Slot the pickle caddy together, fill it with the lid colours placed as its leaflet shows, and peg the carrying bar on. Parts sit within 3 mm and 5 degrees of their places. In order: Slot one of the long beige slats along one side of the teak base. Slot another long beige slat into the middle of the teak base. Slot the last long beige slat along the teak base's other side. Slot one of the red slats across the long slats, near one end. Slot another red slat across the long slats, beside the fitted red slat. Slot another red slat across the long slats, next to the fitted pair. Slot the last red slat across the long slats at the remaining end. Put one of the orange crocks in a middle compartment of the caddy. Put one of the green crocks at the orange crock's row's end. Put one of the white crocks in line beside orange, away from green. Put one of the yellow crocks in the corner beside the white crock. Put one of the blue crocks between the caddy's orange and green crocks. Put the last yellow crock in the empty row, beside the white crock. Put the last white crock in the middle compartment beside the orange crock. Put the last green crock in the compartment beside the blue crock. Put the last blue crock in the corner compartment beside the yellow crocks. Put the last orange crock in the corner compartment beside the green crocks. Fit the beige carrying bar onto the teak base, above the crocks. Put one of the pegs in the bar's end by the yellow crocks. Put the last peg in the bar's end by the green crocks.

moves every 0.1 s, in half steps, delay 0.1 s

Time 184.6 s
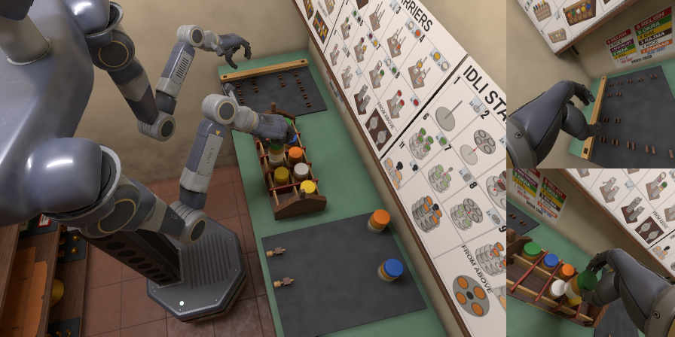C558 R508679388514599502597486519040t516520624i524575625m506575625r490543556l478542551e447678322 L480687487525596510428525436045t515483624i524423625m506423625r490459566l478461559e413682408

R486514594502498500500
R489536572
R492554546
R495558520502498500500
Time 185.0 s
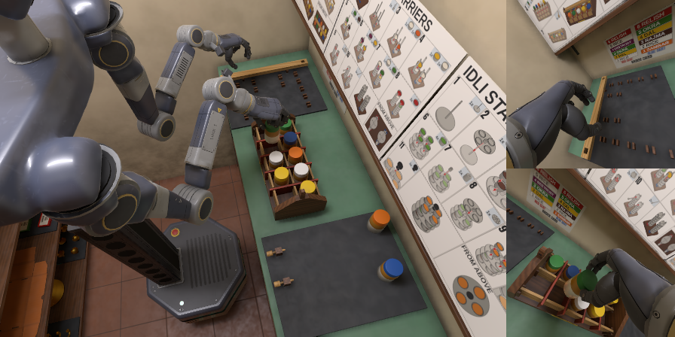C558 R506686407513599502597486520040t516520624i524575625m506575625r490543556l478542551e451674333 L480687487525596510428525436045t515483624i524423625m506423625r490459566l478461559e413682408

R496550502
R498528496
hold
hold
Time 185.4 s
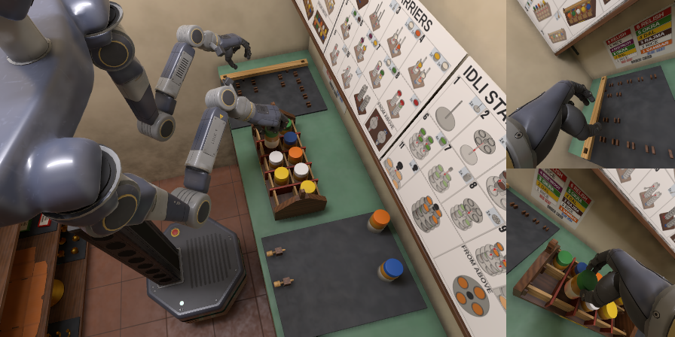C558 R505695409513599503597486520040t516520624i524575625m506575625r490543556l478542551e449675331 L480687487525596510428525436045t515483624i524423625m506423625r490459566l478461559e413682408

R498498498
R498500498498500498500
R494512496494500492500
R492526496490500488500
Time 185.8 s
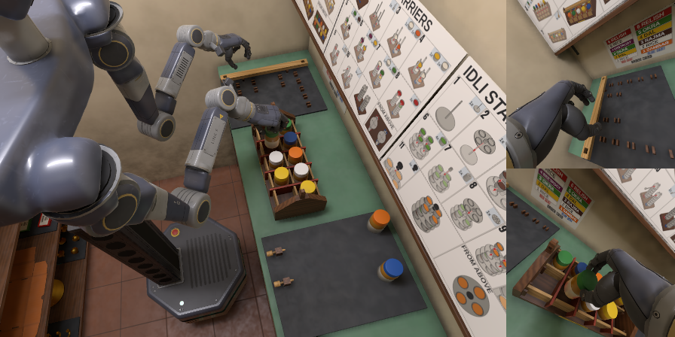C558 R505695409515599502597485521040t516520624i524575625m506575625r490543556l478542551e449675331 L480687487525596510428525436045t515483624i524423625m506423625r490459566l478461559e413682408

R492536496492500492500
R496540498
R500540498
R500538496
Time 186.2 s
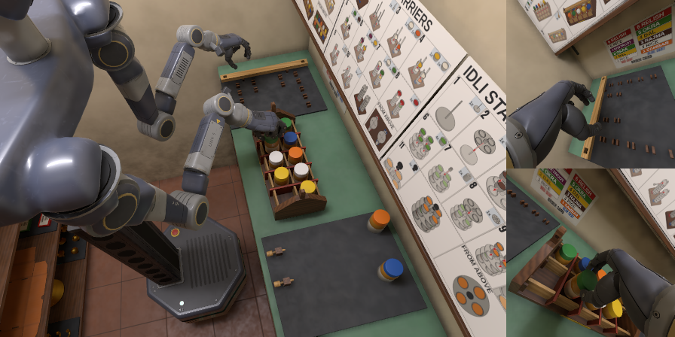C558 R505704408520598497596482521040t516520624i524575625m506575625r490543556l478542551e448676330 L480687487525596510428525436045t515483624i524423625m506423625r490459566l478461559e413682408

R498530496
R498520498
R498510498
R498506498
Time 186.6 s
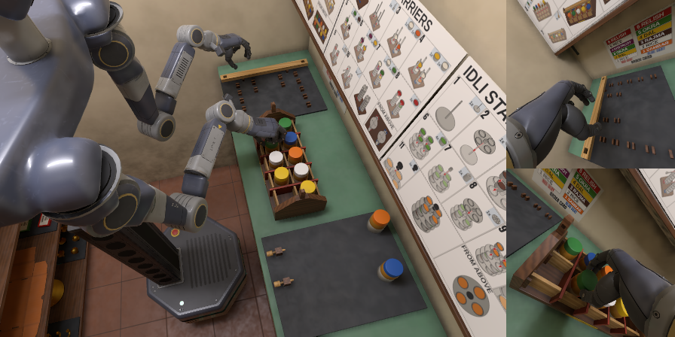C558 R505710408519598497596482521040t516520624i524575625m506575625r490543556l478542551e447676328 L480687487525596510428525436045t515483624i524423625m506423625r490459566l478461559e413682408

hold
hold
R498498498
hold
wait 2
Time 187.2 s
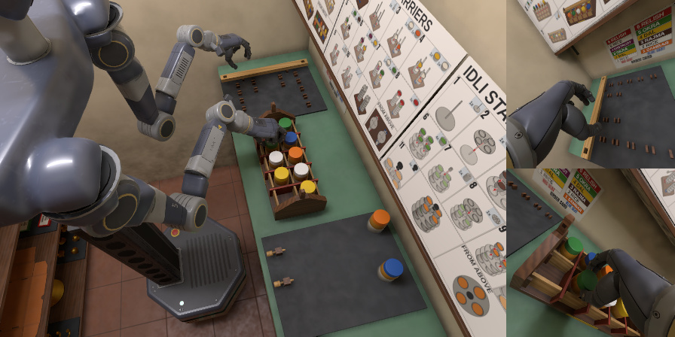C558 R505710408519598497596482521040t515520624i524575625m506575625r490543556l478542551e447676328 L480687487525596510428525436045t515483624i524423625m506423625r490459566l478461559e413682408

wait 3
R498498498
Ri499494499
Rt501506499i499497500m500497499
Rt500499500i500501500m500501500
Rt500498500i500502500m500502500
Rt500497500i500503500m500503500
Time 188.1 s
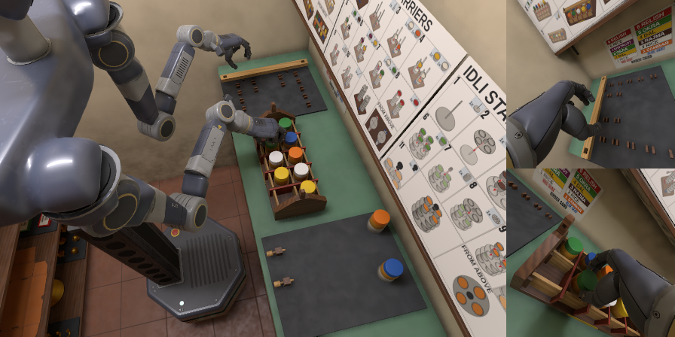C558 R505710408519598497596482521043t515519624i524576625m506577625r490543556l478542551e447676328 L480687487525596510428525436045t515483624i524423625m506423625r490459566l478461559e413682408

Rt500497500i500503500m500503500
Rt500497500
Rm500501500
Ri500499500m500501500
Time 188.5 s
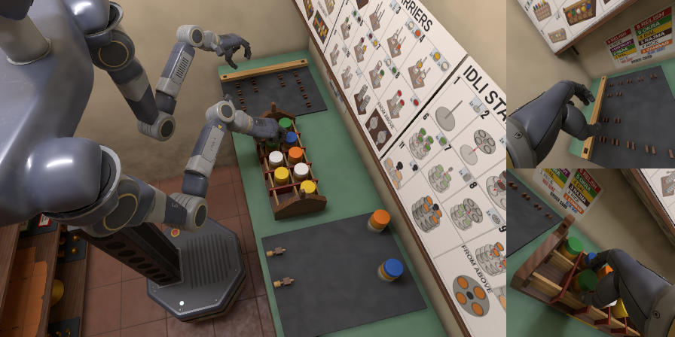C558 R505710408519598497596482521049t515516624i524580625m506580625r490543556l478542551e447676328 L480687487525596510428525436045t515483624i524423625m506423625r490459566l478461559e413682408

R500482496i500499500
R502456492
R513438478500502500500t500495500i500504500m500502500r500498504l500499504
R528432459498502500500r500499503l500499503
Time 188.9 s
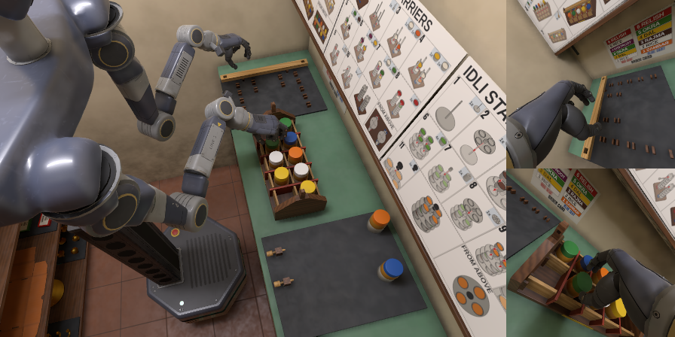C558 R505704407520598498596481521050t515515624i524579625m506581625r490543556l478542551e448676328 L480687487525596510428525436045t515483624i524423625m506423625r490459566l478461559e413682408

R542442442496502500500m500502500r500498506l501498505
R555458426r500499504l500500503
R561470418498502500500r500500504l500500503
R561476416496502502500r500500502l500500502
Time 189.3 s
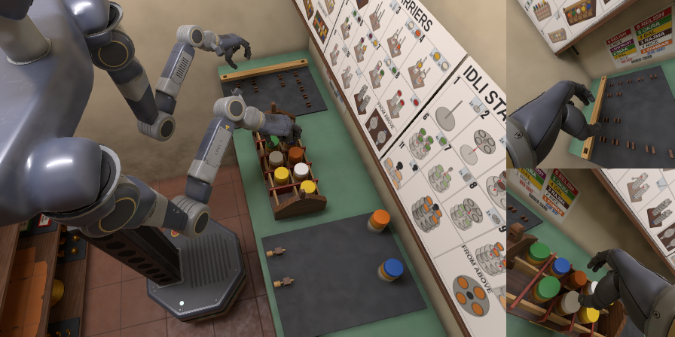C558 R516693394519598495596482520058t515511624i524583625m506583625r490541562l478540556e449677325 L480687487525596510428525436045t515483624i524423625m506423625r490459566l478461559e413682408

R561476416496502502500r500500502
R561476418496504500500r500500502l500500501
R561478416r500500502l501500501
R559478416498502500500r500499501
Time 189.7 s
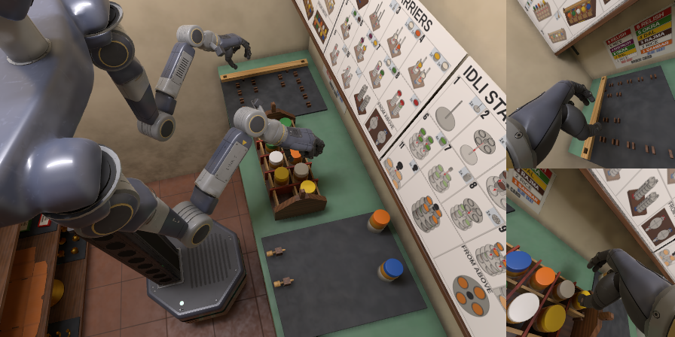C558 R530688376518598492597483519058t515510624i524583625m506583625r490541565l478540558e450678321 L480687487525596510428525436045t515483624i524423625m506423625r490459566l478461559e413682408

R557484414496502500500r500499501
R557490410496502500500l500499501
R554500408498502500500
R550506408498502500500
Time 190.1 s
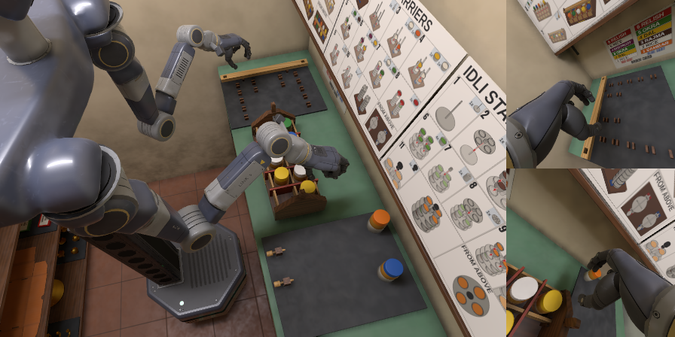C558 R543685357518598490597484518058t515510624i524583625m506583625r490540566l479539559e453677318 L480687487525596510428525436045t515483624i524423625m506423625r490459566l478461559e413682408

R546514406498502500500
R544518406498502500500
R542522406498502500500
R542522406498502500500
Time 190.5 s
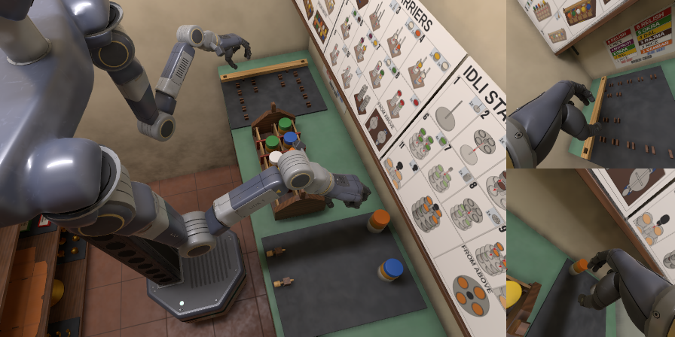C558 R554689336517598488597485517058t515510624i524583625m506583625r490540566l479539559e454678314 L480687487525596510428525436045t515483624i524423625m506423625r490459566l478461559e413682408

R540520405498502500500
R540520405498502500500
R544522408498502498500
R547524412498502498500
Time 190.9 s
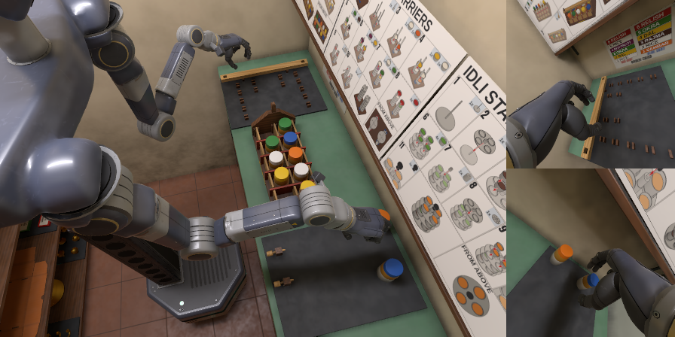C558 R563694315516598487598486516058t515510624i524583625m506583625r490540566l479539559e457677311 L480687487525596510428525436045t515483624i524423625m506423625r490459566l478461559e413682408

R555528426
R566532447498500500500
R563530468
R553524486
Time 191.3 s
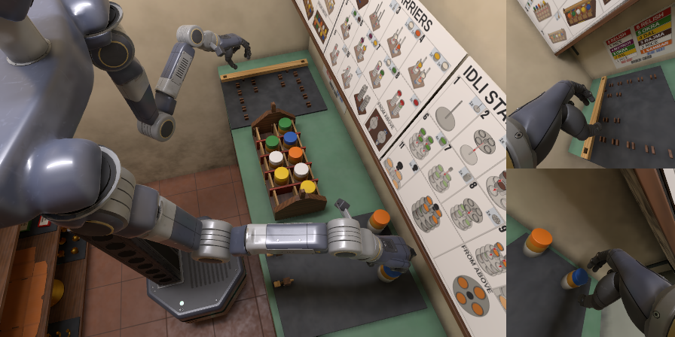C558 R576701301516598485598487515058t515510624i524583625m506583625r490540566l479539560e467673308 L480687487525596510428526436045t515483624i524423625m506423625r490459566l478461559e413682408

R534516497
hold
R500498502
hold
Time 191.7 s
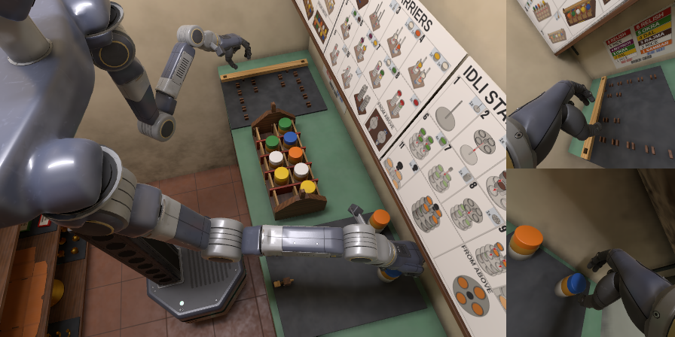C558 R583704300516598485598486515058t515510624i524583625m506583625r490540566l479539560e473669307 L480687487525596510428526436045t515483624i524423625m506423625r490459566l478461559e413682408

hold
hold
R498500502
R498500504
hold
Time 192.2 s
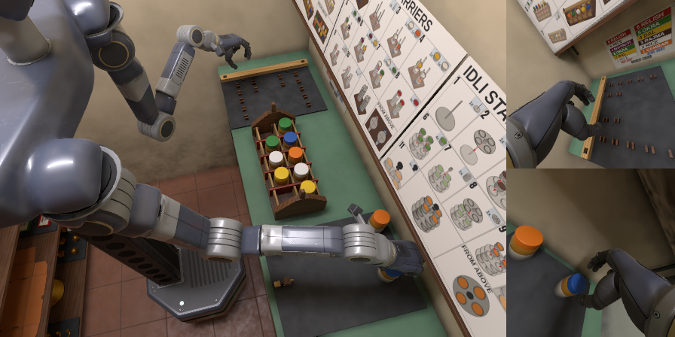C558 R583704300516598485598486515058t515510624i524583625m506583625r490540566l479539560e473669307 L480687487525596510428525436045t515483624i524423625m506423625r490459566l478461559e413682408

hold
R498500500
R500512498
R504526498t500501500i500499500
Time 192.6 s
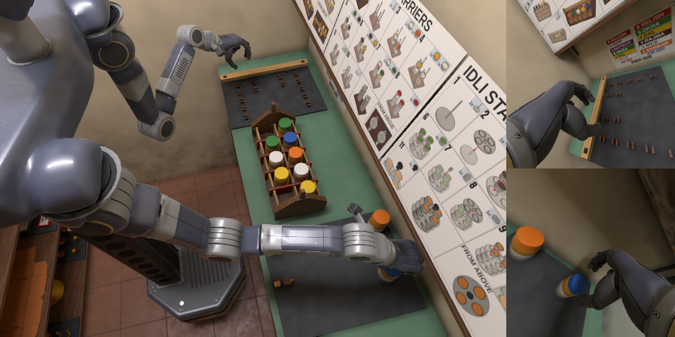C558 R583704300516598485598486515058t515510624i524583625m506583625r490540566l479539560e473669307 L480687487525596510428526436045t515483624i524423625m506423625r490459566l478461559e413682408

R502530498t500506500i500497500m500498500r500500499l500500499
R500528498t500504500m500497500r499500500l501500500
R498522498t500510500i500489500m500489500r499500500
R498514500t500503500i500498500m500498500r500501500
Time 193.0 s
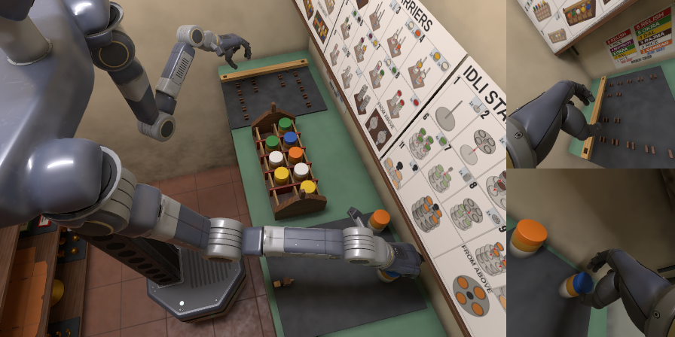C558 R584710300516598485598486515052t515514624i524581625m506582625r490540566l479539559e473669307 L480687487525596510428525436045t515483624i524423625m506423625r490459566l478461559e413682408

R496508500t500507499i500497499m500498499r501501498l500501499
R498506500t501511498i499497499m500498499r500500497l500500497
Rt501512498r500500497
Rt501513498i499493499m500494499r500500497l501500497
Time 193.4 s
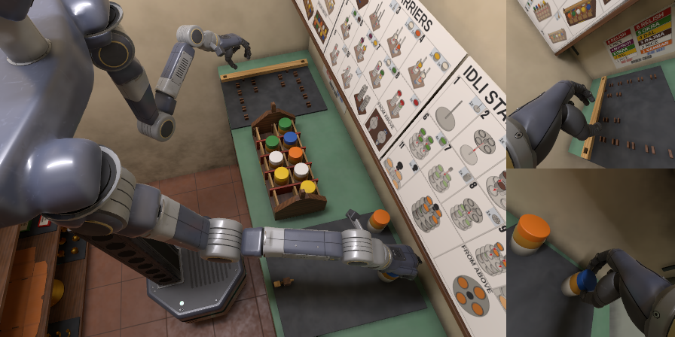C558 R584713300516598485598486515042t515520624i524576625m506577625r490541564l479539558e473669307 L480687487525596510428526436045t515483624i524423625m506423625r490459566l478461559e413682408

Ri500492499m500494499r500500497
Rm500494499r500500497l501501498
R498496500r500500497l500500498
R492472500l500500498
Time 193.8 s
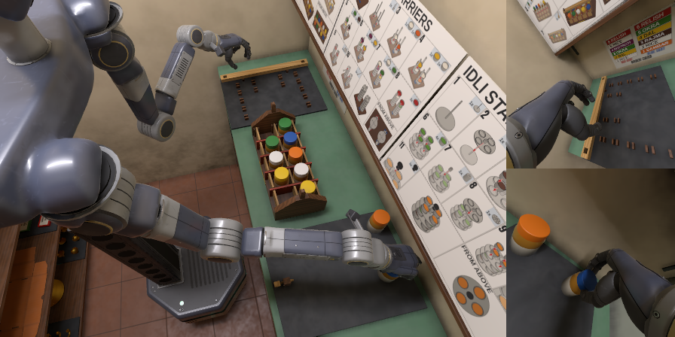C558 R584713300516598485598486515040t515520624i524575625m506575625r490540560l479540554e473669307 L480687487525596510428526436045t515483624i524423625m506423625r490459566l478461559e413682408

R484448501r500501497l500500498
R462438509
R433444515
R415450519t501513498r499501499l500501499
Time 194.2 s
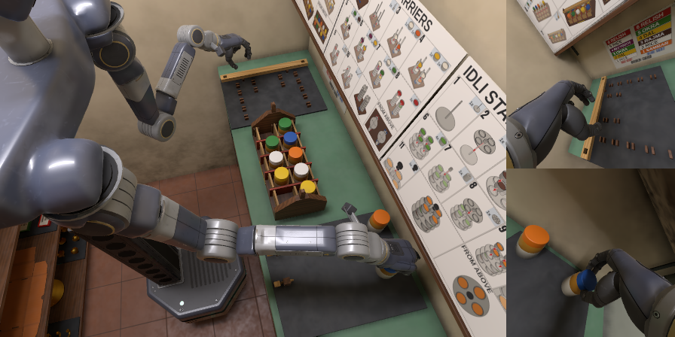C558 R578703301516598485598486515040t515520624i524575625m506575625r490541557l479540552e470671307 L480687486525596510428525436045t515483624i524423625m506423625r490459566l478461559e413682408

R407452522
R403454528500498500500
R405456534r500501499l500501499
R408460545500498502500
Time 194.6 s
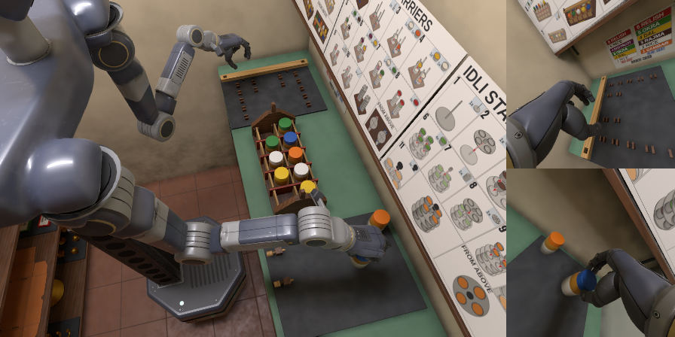C558 R558693307517597485598485516040t515520624i524575625m506575625r490542557l478541551e455678308 L480687487525596510428525436045t515483624i524423625m506423625r490459566l478461559e413682408

R412464553
R416468561
R419472567500498502500
R421474573
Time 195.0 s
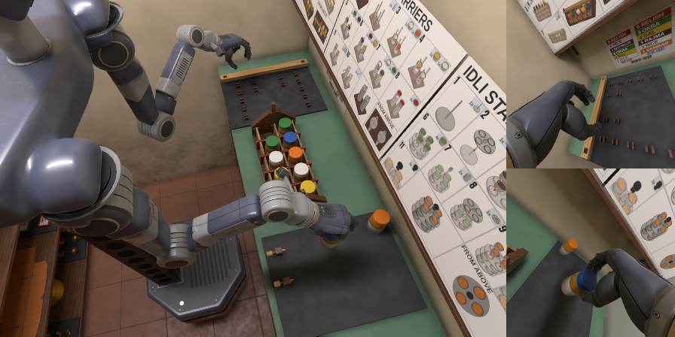C558 R539686319517597485597485517040t515520624i524575625m506575625r490543556l478542551e442681308 L480687487525596510428525436045t515483624i524423625m506423625r490459566l478461559e413682408

R423476575500498500500
R425478577500498500500
R427478579500498502500
R435480584500498502500
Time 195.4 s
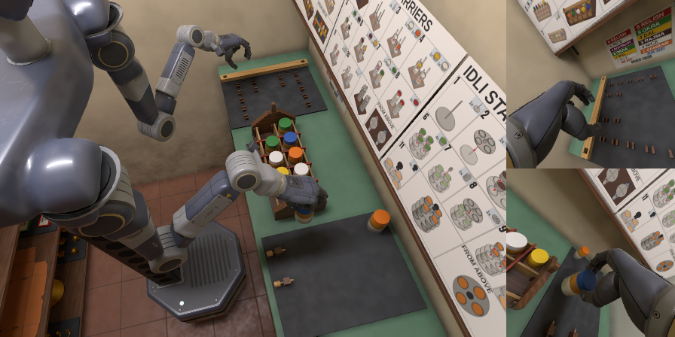C558 R522681336517597485597485519040t515520624i524575625m506575625r490543556l478542551e435682307 L480687487525596510428525436045t515483624i524423625m506423625r490459566l478461559e413682408

R449486588500498500500
R473500583
R495516572
R506542548
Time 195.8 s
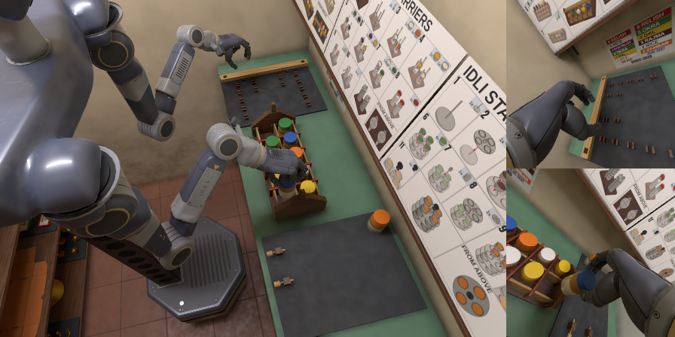C558 R514680355517597485597486520040t515520624i524575625m506575625r490543556l478542551e439681309 L480687487525596510428525436045t515483624i524423625m506423625r490459566l478461559e414682408

R507562522
R502564502502498500500
R500552494
R500528492
